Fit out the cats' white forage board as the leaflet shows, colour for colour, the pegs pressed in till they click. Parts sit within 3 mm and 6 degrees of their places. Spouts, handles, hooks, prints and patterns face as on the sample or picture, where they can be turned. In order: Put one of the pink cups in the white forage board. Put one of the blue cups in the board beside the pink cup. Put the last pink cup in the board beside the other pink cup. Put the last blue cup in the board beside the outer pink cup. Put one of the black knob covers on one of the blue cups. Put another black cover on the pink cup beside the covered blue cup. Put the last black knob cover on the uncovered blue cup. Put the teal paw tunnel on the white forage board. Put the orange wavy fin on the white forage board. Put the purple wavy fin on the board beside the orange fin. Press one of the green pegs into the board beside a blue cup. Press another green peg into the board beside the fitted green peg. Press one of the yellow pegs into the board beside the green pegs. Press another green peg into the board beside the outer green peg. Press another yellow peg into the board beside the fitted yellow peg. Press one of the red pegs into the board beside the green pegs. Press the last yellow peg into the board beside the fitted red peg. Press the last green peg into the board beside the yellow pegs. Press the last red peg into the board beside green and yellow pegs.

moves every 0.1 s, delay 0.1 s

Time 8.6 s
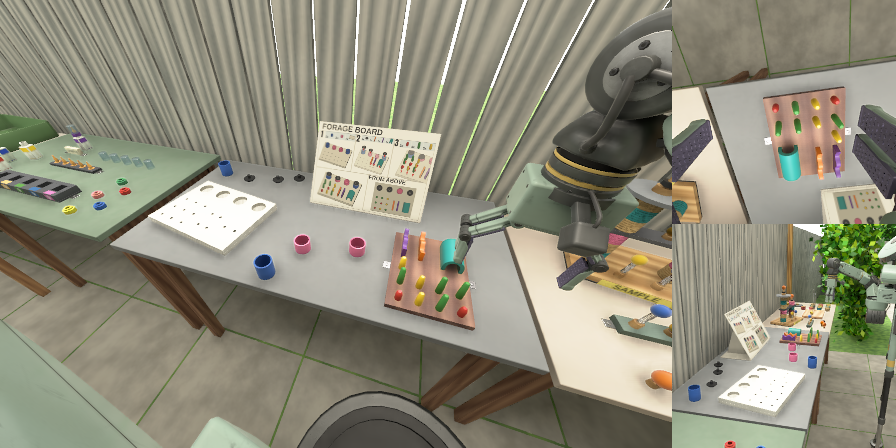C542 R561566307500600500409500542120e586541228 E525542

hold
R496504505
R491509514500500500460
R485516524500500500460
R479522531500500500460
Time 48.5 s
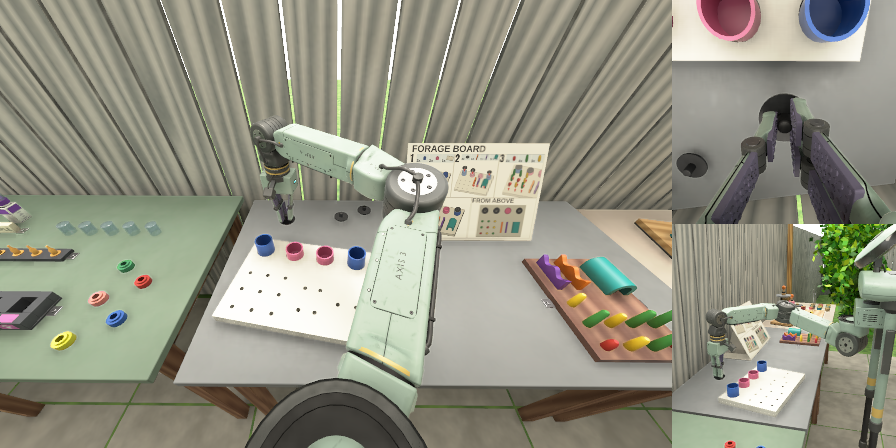C542 R458611388500600501401500517011e530556333 E500542

R473486460
R475492463
R482503473
R490512486
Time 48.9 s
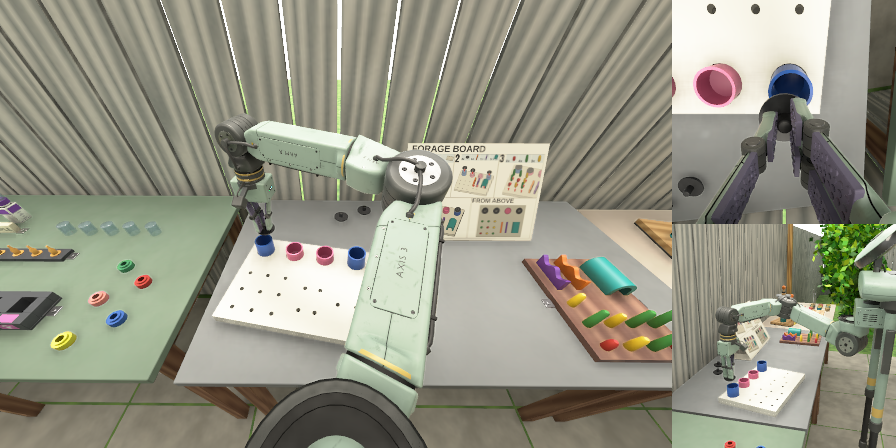C542 R447606371500600501401500516011e529550332 E500542

R496511494
hold
R500500500
hold
hold
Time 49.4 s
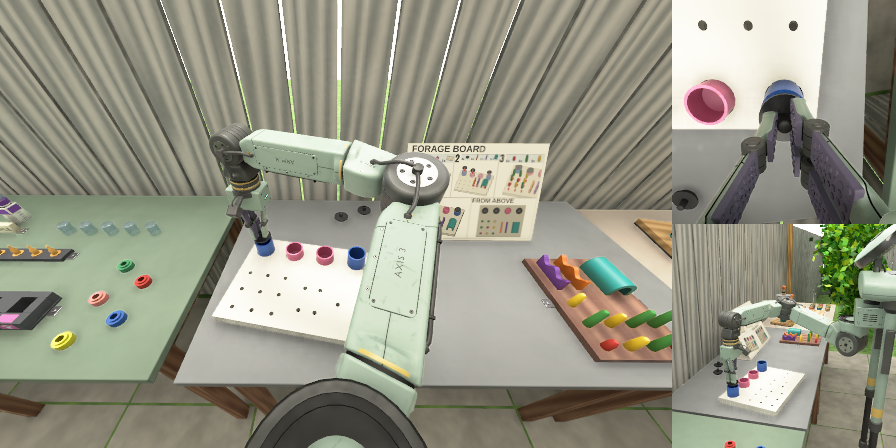C542 R445610368500600500401500517011e528551332 E500542

R500503500
R500505500
R500508500
R500510500500500500515
hold
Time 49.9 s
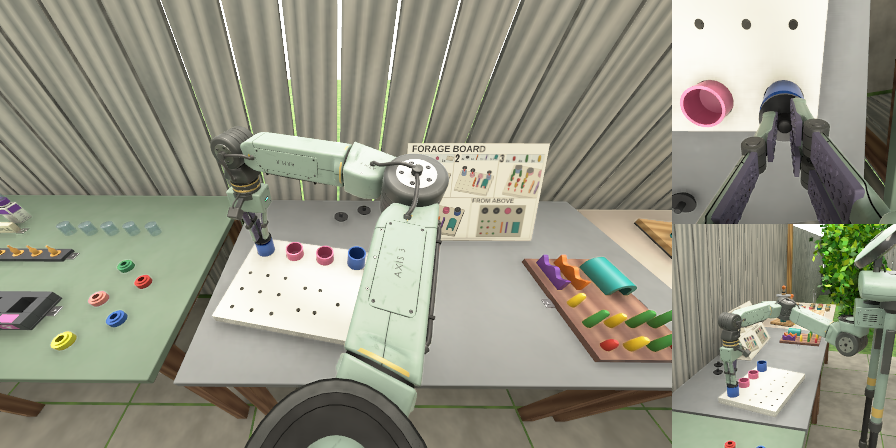C542 R445612369500600500401500517011e528552333 E500542

R501502500
hold
R500500500
hold
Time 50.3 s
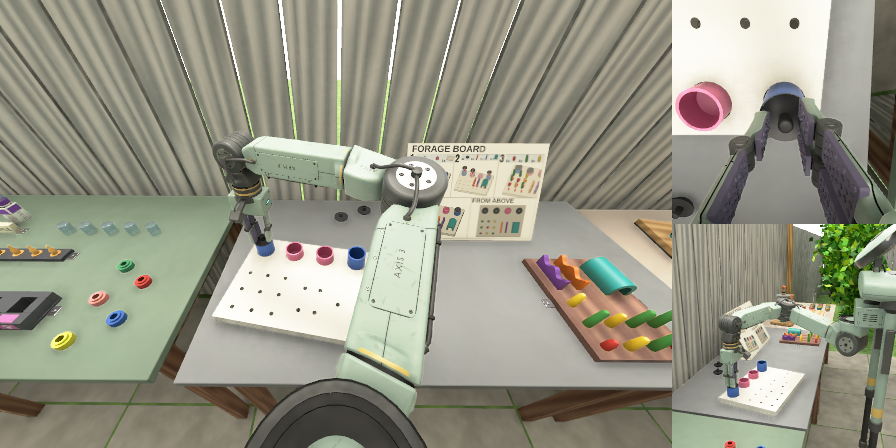C542 R446613369500600500401500517026e529553333 E500542

hold
hold
R501487501
R505476503500500500508
R519481514
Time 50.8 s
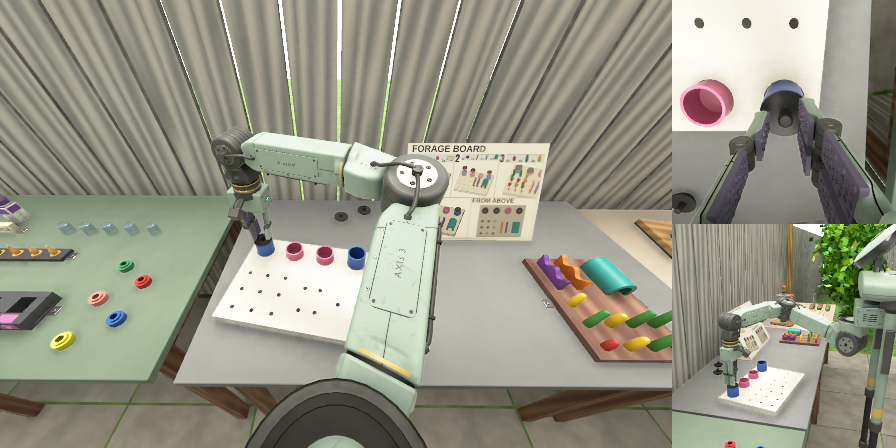C542 R446610369500600500401500517026e529552332 E500542

R533492526
R541502531
R541508532
R542510532
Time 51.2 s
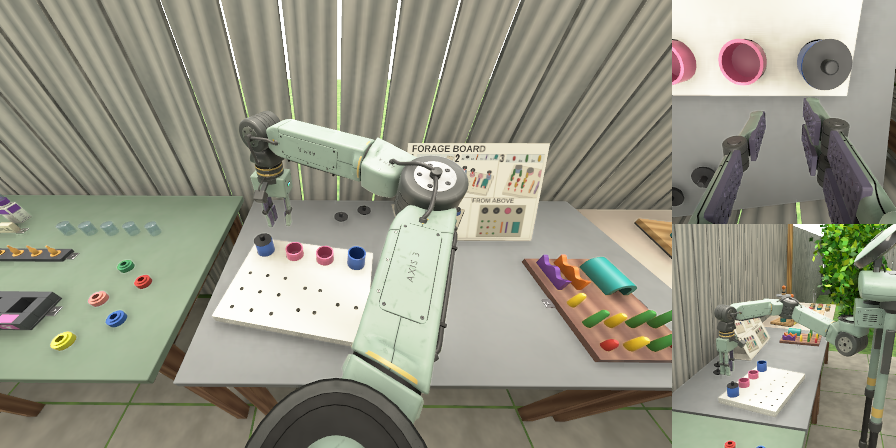C542 R460607380500600500401500517034e534552330 E500542

R542511532
R542510532
R541510532
R541511532
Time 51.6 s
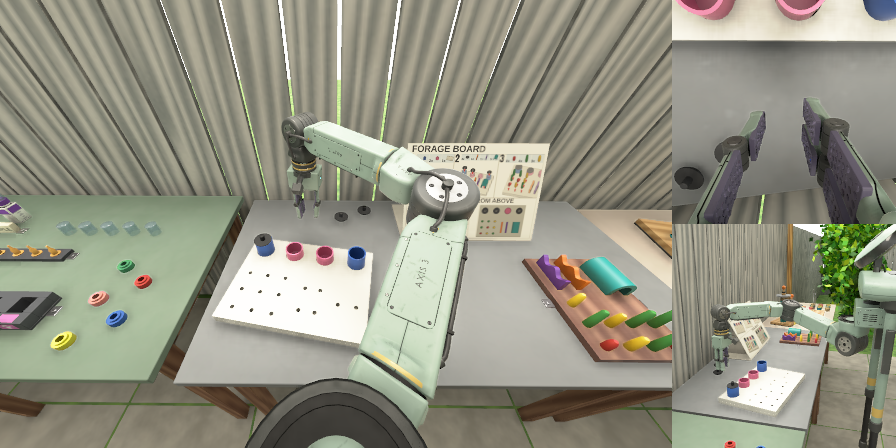C542 R479611394499600499401500517034e540556329 E500542

R541511531
R539513530
R535515527
R525517520
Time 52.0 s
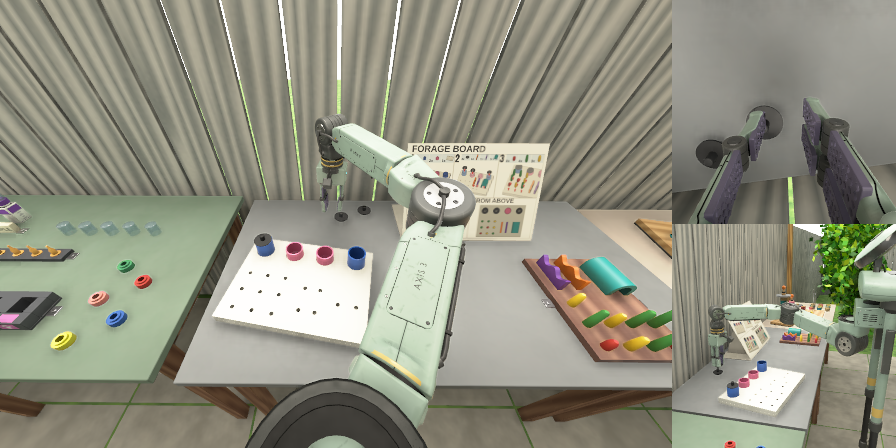C542 R496617408500600499401500517034e540561329 E500542

R515517512
R507511506
hold
hold
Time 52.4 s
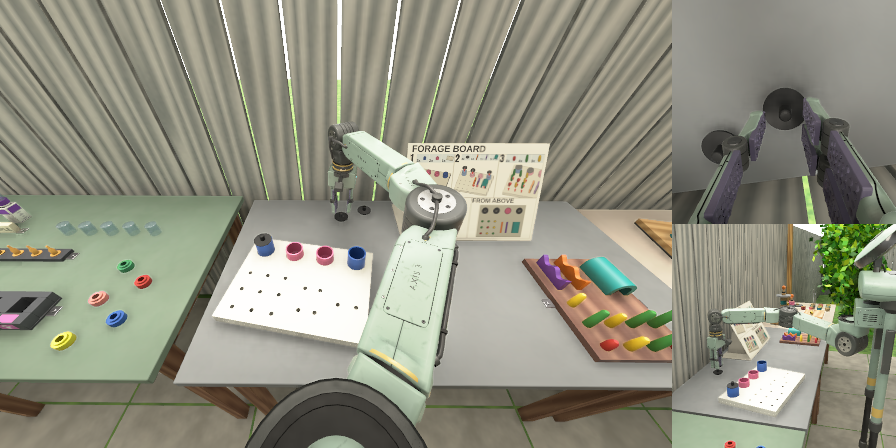C542 R502623413500600500401500517034e540565331 E500542

hold
R499508501
R499515501
R499515501
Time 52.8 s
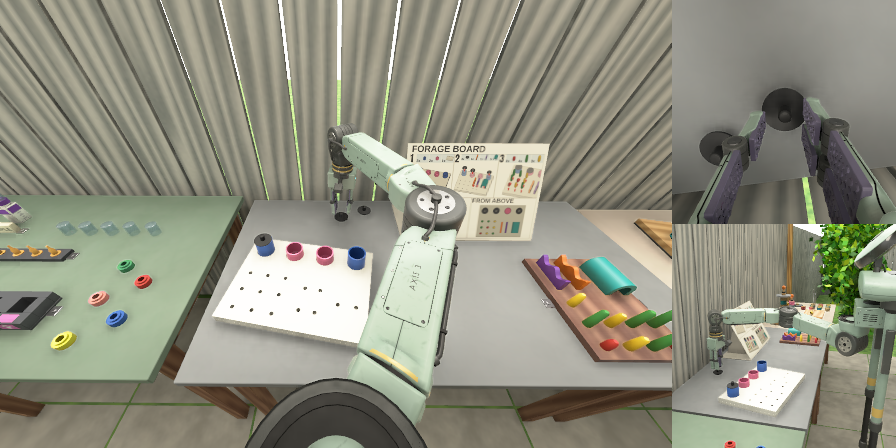C542 R502625413500600500401500517034e540565331 E500542

R499510500500500500466
R500506500
R500503500
hold
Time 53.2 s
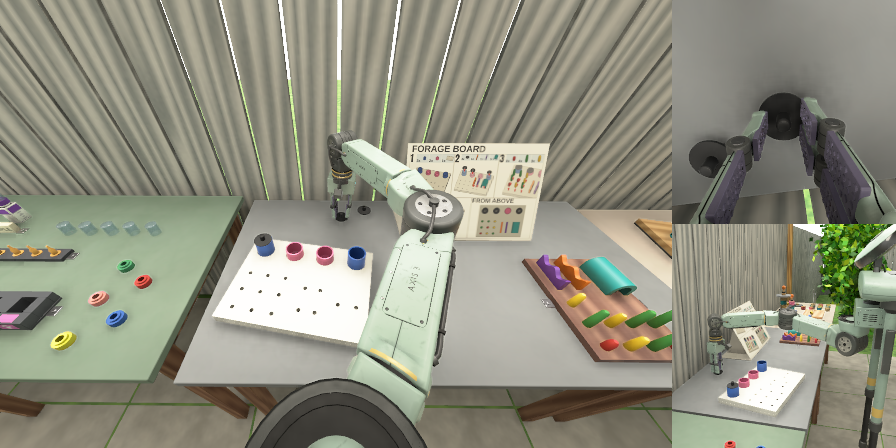C542 R502629413500600500401500517026e539568331 E500542

hold
hold
hold
hold
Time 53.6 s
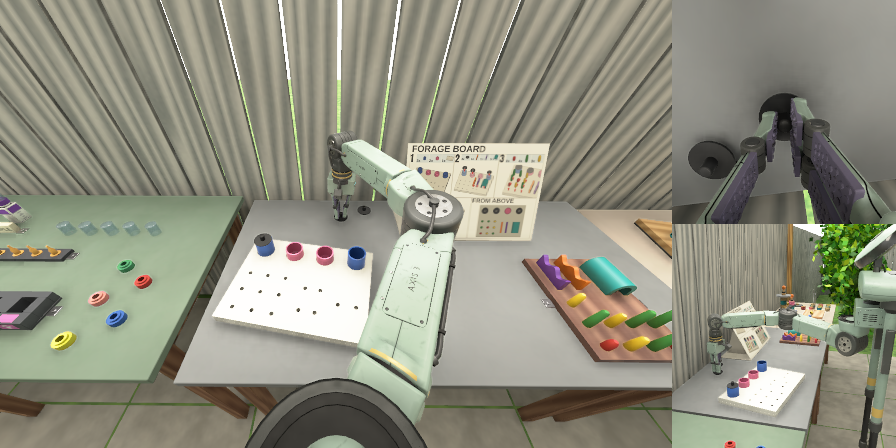C542 R502629413500600500401500517012e540568331 E500542

hold
R498488497
R495477492
R486474480
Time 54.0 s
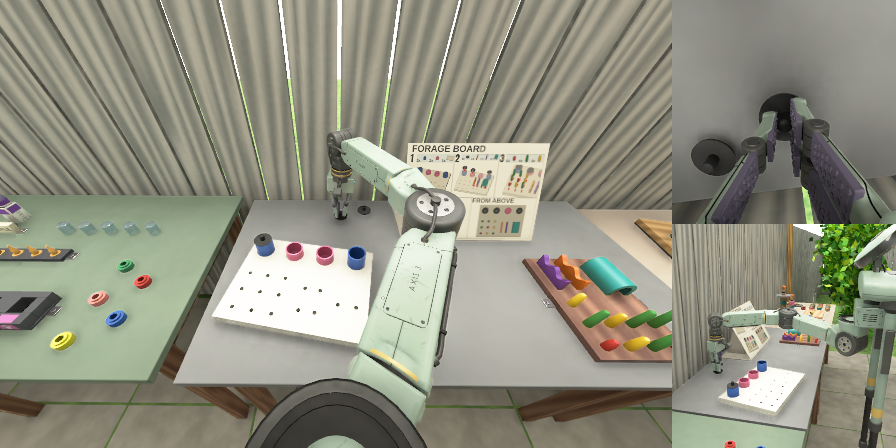C542 R501625412500600500401500517011e540567331 E500542

R477479469500500500500
R471483461
R471486459
R471489458
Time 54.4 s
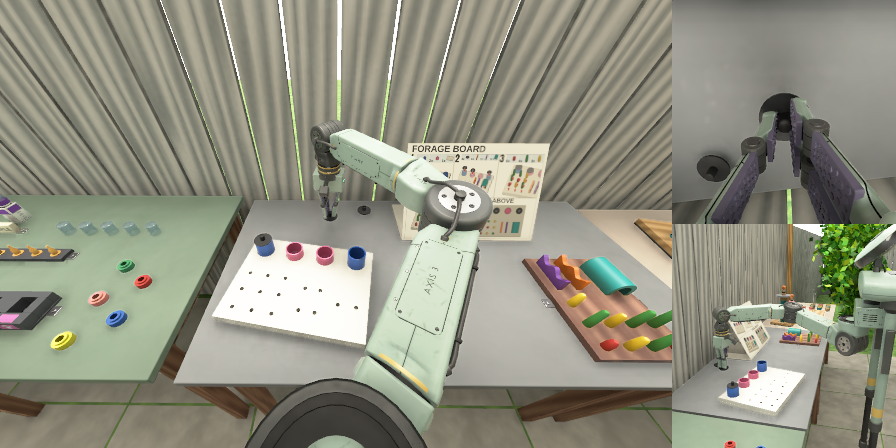C542 R491617398500600501401500517011e545560327 E500542

R470489458
R469489458
R469489458
R470492459
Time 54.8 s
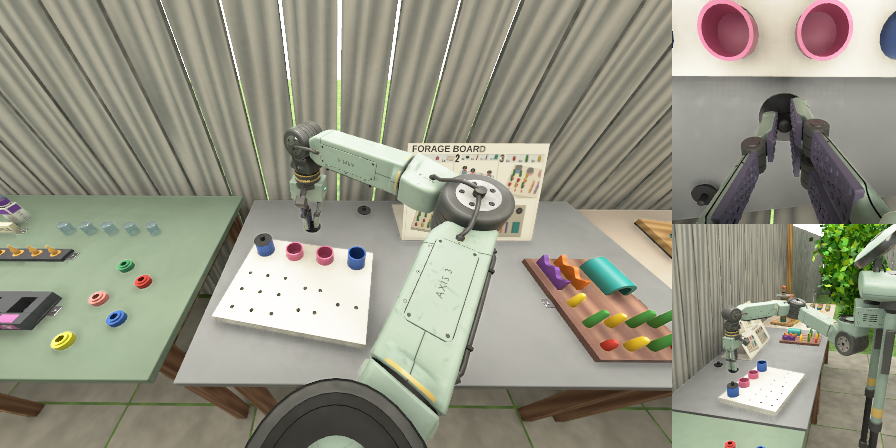C542 R478612380500600501401500516011e549556323 E500542

R473497462
R480505473
R488512485
R494510493
